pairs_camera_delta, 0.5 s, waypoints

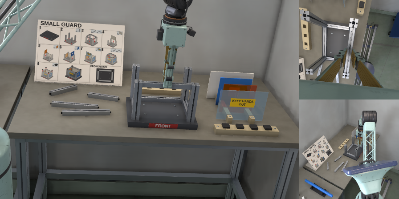R 71 -75 1730, -9 90 43, 8 44 -89, 19. Base. Camera 888, 9 -89 -44

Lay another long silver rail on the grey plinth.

position x=-8 y=+75 z=+36 rotation rx=+0.0 ry=+0.0 rz=+0.0 grip=-19 | base forward=+0 left=+0 turn_left=+0.0
